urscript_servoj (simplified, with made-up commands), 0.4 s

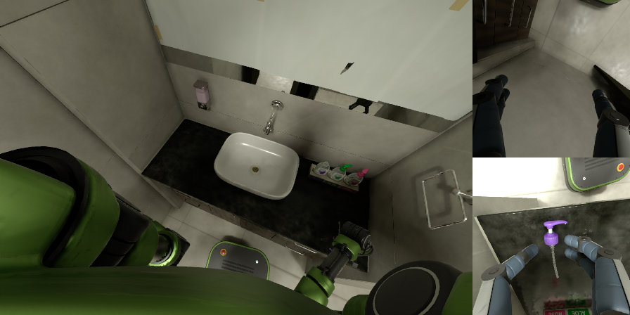R joints 37 -19 106 -36 -68 -108, 287 -445 63, 7 -1 -100, 17 99 0, 41, tips 0 -30 145, 12 29 146, -12 29 147. L joints 73 -3 103 -35 -106 -66, 133 593 122, 7 19 -98, -98 -19 -10, 126, tips 0 75 145, 12 -74 147, -12 -74 146. Torso joints 814. Base. Camera 98 17 955, 51 13 -85, 24 -97 0
right: servoj([0.6434, -0.3304, 1.8552, -0.6303, -1.1881, -1.8794])
right: rq_move(172)
right: set_thumb([0.000, -0.030, 0.145])
right: set_index([0.012, 0.029, 0.146])
right: set_middle([-0.012, 0.029, 0.147])
left: servoj([1.2697, -0.0596, 1.7944, -0.6174, -1.8561, -1.1438])
left: rq_move(0)
left: set_thumb([0.000, 0.075, 0.145])
left: set_index([0.012, -0.074, 0.147])
left: set_middle([-0.012, -0.074, 0.146])
set_torso([0.814])
set_base([0.000, 0.000, 0.0000])

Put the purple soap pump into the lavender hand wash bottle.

right: servoj([0.6474, -0.3263, 1.8248, -0.6329, -1.1638, -1.8695])
right: rq_move(182)
right: set_thumb([0.000, -0.026, 0.144])
right: set_index([0.012, 0.026, 0.146])
right: set_middle([-0.012, 0.025, 0.146])
left: set_middle([-0.012, -0.075, 0.146])
set_base([0.000, 0.000, 0.0001])
